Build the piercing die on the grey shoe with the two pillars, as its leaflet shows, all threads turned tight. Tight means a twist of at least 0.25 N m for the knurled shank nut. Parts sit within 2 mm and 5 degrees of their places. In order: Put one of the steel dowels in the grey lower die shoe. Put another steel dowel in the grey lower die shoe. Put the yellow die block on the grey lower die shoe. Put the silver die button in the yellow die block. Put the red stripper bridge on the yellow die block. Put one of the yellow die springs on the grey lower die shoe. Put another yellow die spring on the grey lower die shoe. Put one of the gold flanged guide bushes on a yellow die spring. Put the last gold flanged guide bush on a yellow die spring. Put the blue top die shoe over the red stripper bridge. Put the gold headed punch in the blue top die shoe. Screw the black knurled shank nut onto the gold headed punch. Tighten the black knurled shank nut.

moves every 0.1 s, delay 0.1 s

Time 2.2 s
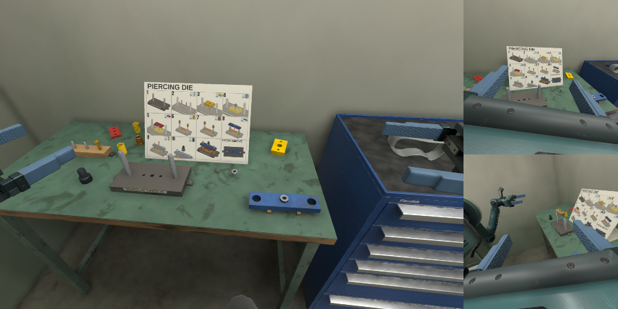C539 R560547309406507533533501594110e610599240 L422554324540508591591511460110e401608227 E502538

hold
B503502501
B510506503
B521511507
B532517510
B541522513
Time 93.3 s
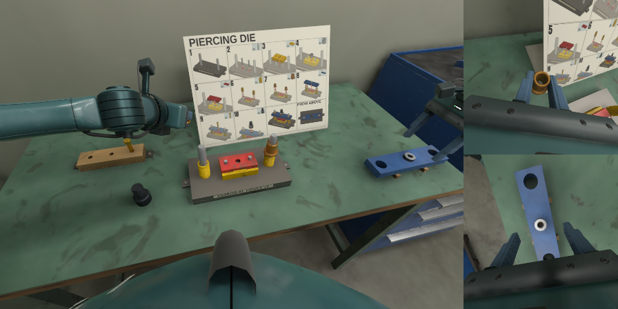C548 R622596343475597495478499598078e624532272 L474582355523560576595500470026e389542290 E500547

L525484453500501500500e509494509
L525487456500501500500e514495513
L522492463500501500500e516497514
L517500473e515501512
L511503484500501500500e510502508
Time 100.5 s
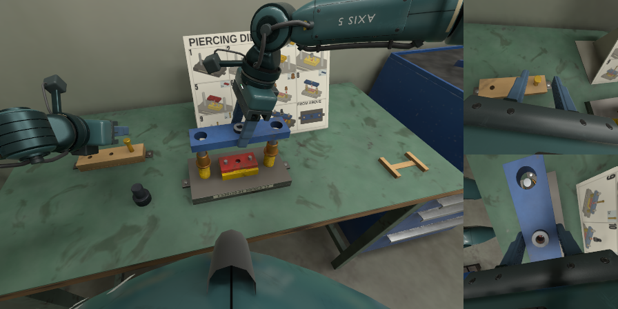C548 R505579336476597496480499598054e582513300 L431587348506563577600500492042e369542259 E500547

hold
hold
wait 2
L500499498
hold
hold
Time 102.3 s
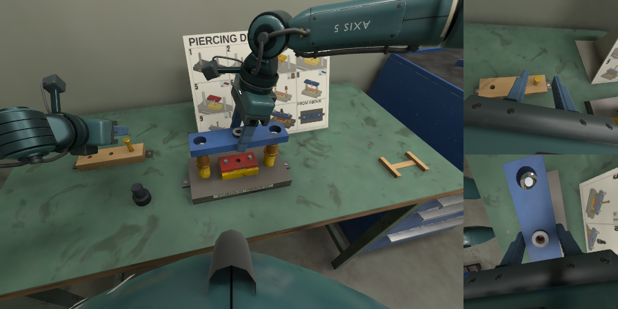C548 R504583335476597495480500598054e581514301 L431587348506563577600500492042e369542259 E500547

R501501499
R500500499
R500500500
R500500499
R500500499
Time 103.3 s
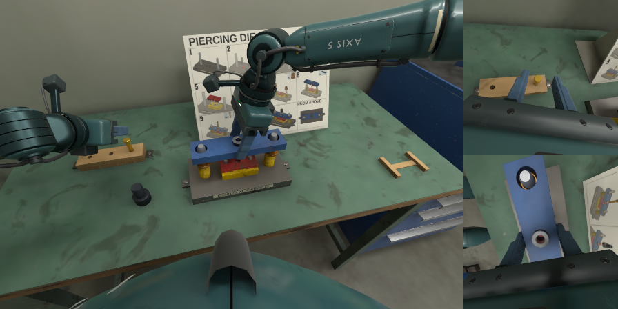C548 R504589335476597495480500598054e581517302 L431587348506563577600500492042e369542259 E500547

R500500499
R500500499
R500500499
R500500499
R500501499
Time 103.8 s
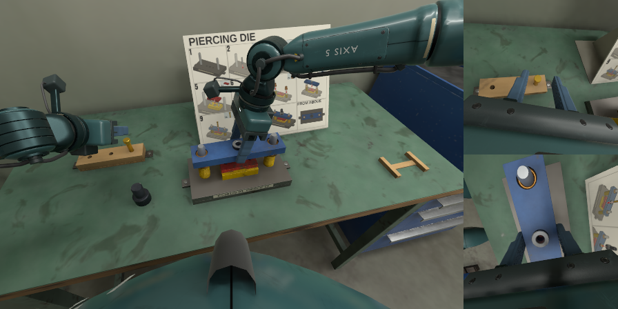C548 R504592335476597495480500598054e581519303 L431587348506563577600500492042e369542259 E500547

R500501499
R500501499
R500499499
hold
hold
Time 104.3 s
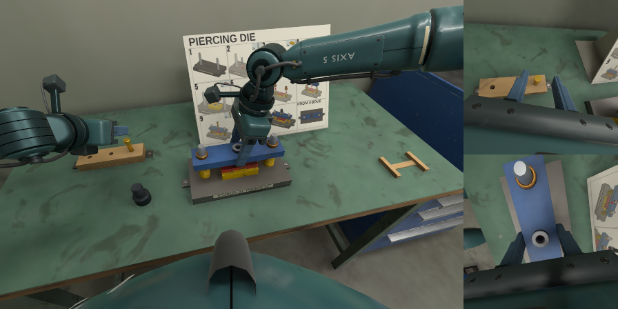C548 R504594335476597496480500598054e581520303 L431587348506563577600500492042e369542259 E500547

R500501499500500500516 L500508505
R500500499 L501517510
R500500499 L501522513
L501522512
L500519509
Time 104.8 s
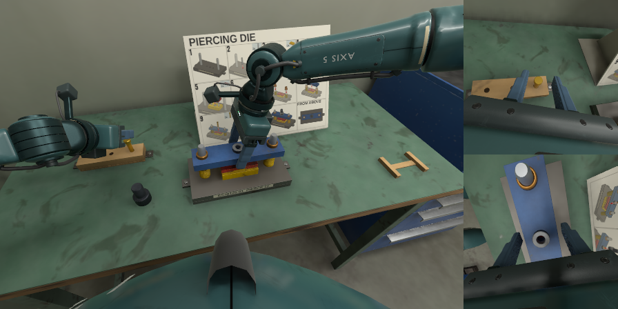C548 R504594335476597496480499598070e581520304 L432595353506563577600500492042e371544264 E500547

L500515506
L500507503
R500500500 L500502501
hold
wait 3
L500499501
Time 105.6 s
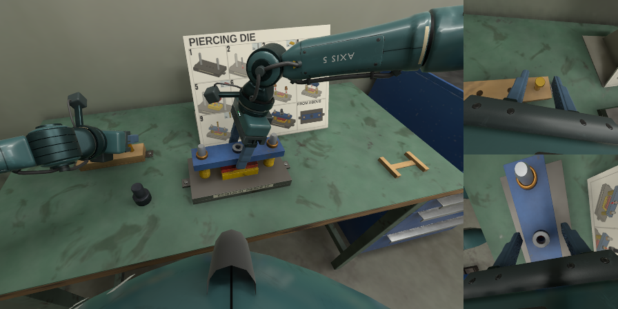C548 R504594335476597496480500598070e581520304 L432599354506563577600500492042e372546265 E500547

hold
hold
hold
R509495502500503503500e512496495 L500500500500500500460
R520490505501507506500 L500500500500500500460
R533485508502510509500 L501500500500500500463
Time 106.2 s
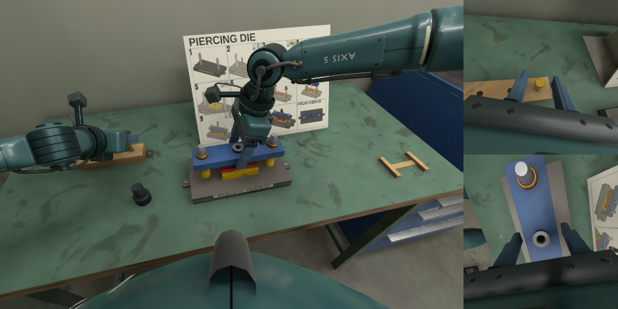C548 R506593336474596497483499599070e586519301 L432599355506563577600500492032e372546265 E500547

R541485509501512511500
R546486511501514513500 L500500500
R547490511502515513500
R549494510502515512500
R550496510502514512500e541515463
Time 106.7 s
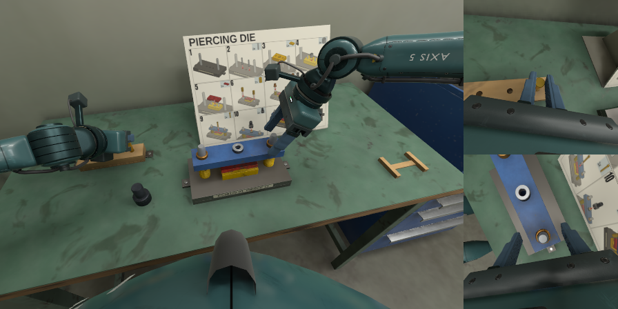C548 R529586341454589509508494600070e612524285 L432599355506563577600500492017e372546265 E500547

R550499509501514513500e536516462
R549502508501514513500 L500498500
R550504508502515513500 L500488500
R550503508502515512500 L501478500
R548504507502514511500 L506474499500502500500
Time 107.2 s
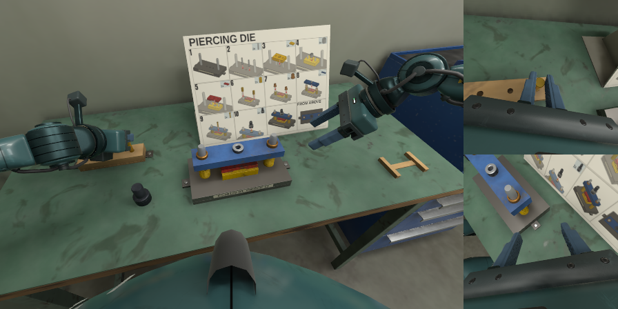C548 R556586345439575526535495594070e627534265 L432596355506563577600500492017e372545265 E500547

R544504506501512511500 L514476497500504500500
R534503505501510509500 L528478496500506500500e505492512
R523502504501507506500 L541479494500507500500e509491521
R511501502 L550480491500508500500e514492528
R505501501 L554481490500508500500e516494531
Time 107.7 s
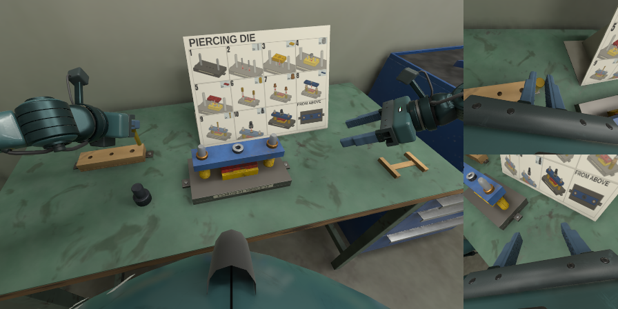C548 R574588347434564539551500586070e631538255 L445584352513563576599500483017e375541272 E500547

L556482489500508500500e521494534
L556483489500508500500e524494535
L556483488500508500500e528491535
L555484488500508499500e533490534
L556486487500508500500e534491533
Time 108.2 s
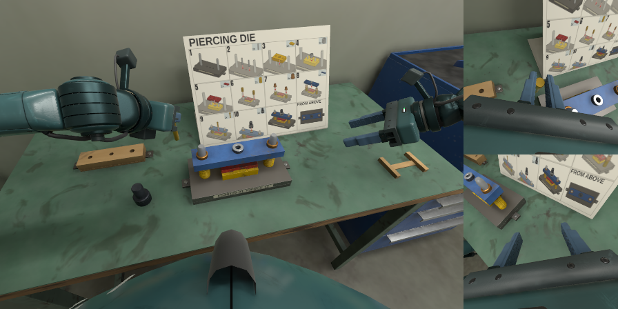C548 R574587347434564539551500586070e631538255 L474574346524563574595500469017e389536290 E500547

L555488486500508500500e537492531
L554490486500508500500e538492528
L550492487500508500500
L539498489500507499500
L526503492500505499500
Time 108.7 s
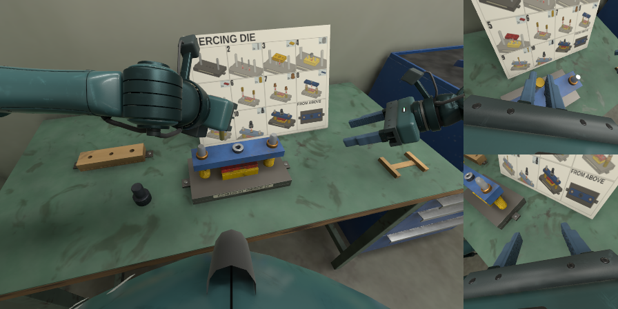C548 R574588347434564539551500586070e631538255 L502569338534563569589500455017e409534304 E500547

L512504496
hold
hold
hold
L500501500
L500503500
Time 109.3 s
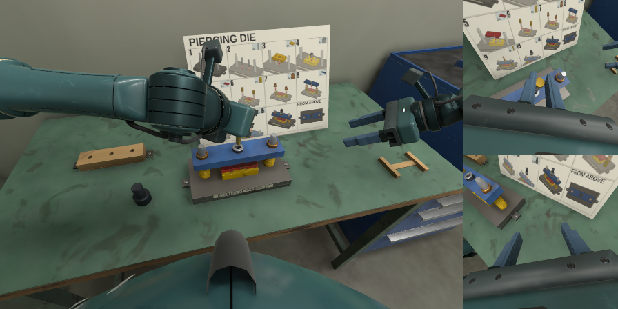C548 R574588347434564539551500586070e631538255 L506571337537563568588500453017e411535305 E500547

L500505500
L499506500
L499506500
L500505500
L500505500
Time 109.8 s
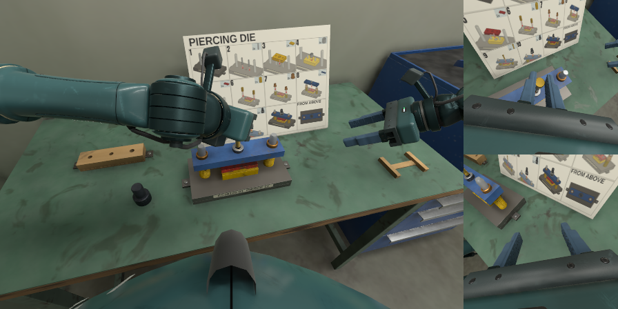C548 R574588347434564539551500586070e631538255 L506573337537563568588500453017e411537305 E500547

L500506500
L500506500500500501500
L500506500
L500505500
L500505500
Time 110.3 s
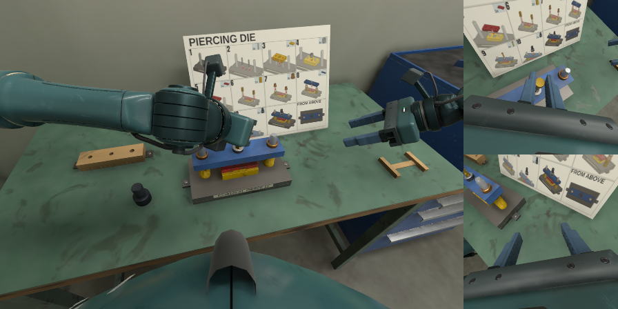C548 R574588347434564539551500586070e631538255 L506576337536563568588500453017e411538305 E500547

L500505500
L500506500
L500506500
L500506500500500499500e499502500
L500506500e499500500
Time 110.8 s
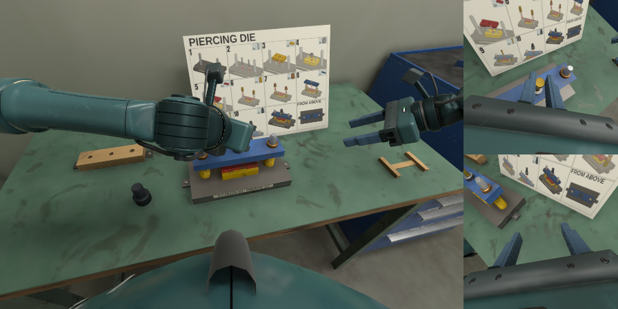C548 R574588347434564539551500586070e631538255 L506579337537563568588500453017e411540305 E500547

L499505500501500499500
L499505500
L500506500
L500506500
L500505500
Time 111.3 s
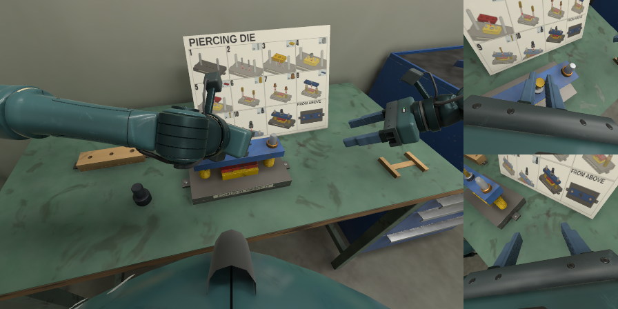C548 R574588347434564539551500586070e631538255 L506582337537562569588499453017e411542305 E500547

L500505500500500499500
L500506500
L500506500
L500505500
L500505500
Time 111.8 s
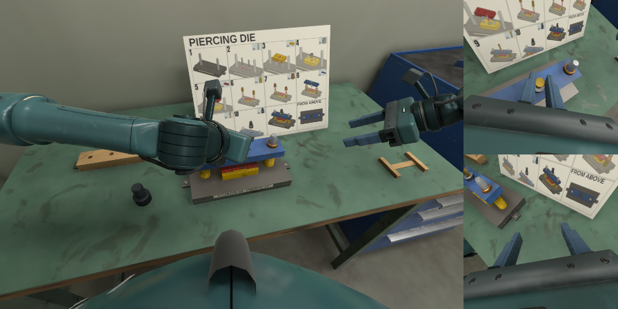C548 R574588347434564539551500586070e631538255 L506585337538562569588499453017e411544305 E500547

L500506500
L500504500
L500502500
hold
hold
L500500500500500500515
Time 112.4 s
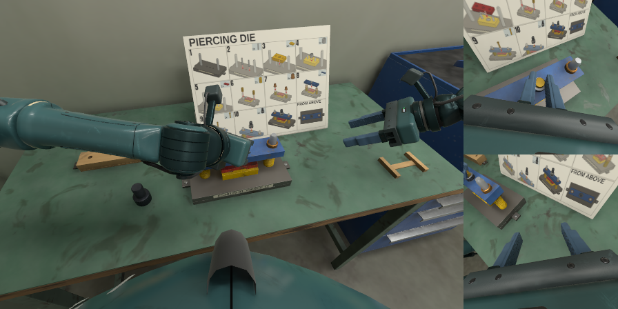C548 R574588347434564539551500586070e631538255 L506587337538562569588499453017e411545305 E500547

L499499499
L496495494497498501500
L491491488493495501500
L485489481490492501500
L479489477488491501500
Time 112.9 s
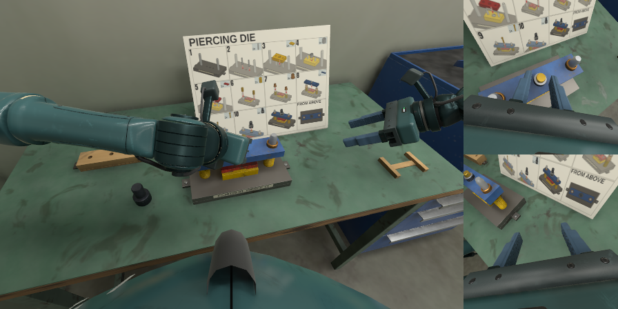C548 R574588347434564539551500586070e631538255 L503584332533568566591496459032e410542304 E500547

Re500500499 L474491476486490501500e488485494
L470494477485489502500
L467497479485489502500
L465501481485489502530
L463504484485489502500
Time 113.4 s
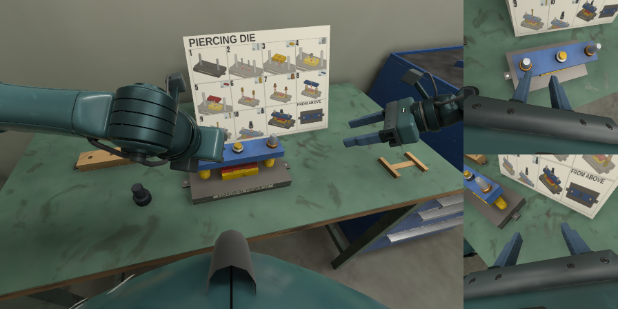C548 R574588347434564539551500586070e631538255 L487582321519584551597491478036e401537299 E500547

L462507486485489502500
L461510488486489502500
L460512490486489502500
L461514492485489502500e475502476
L463515495485489502500e478502477
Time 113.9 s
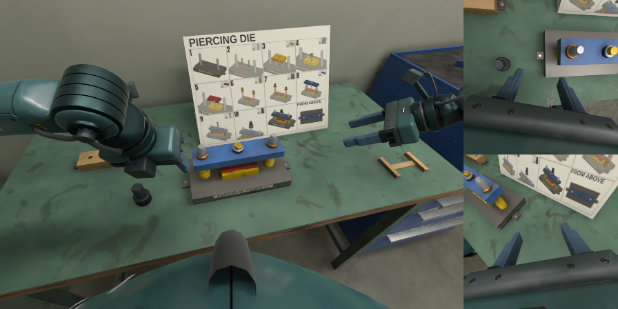C548 R574588347434564539551500586070e632538255 L466587315508595530600492501062e387539288 E500547

L464517498486488502500e483505481
L467518500486488502500e486505484
L472518503486490502500
L477517506488491501500
L484514506491493501500
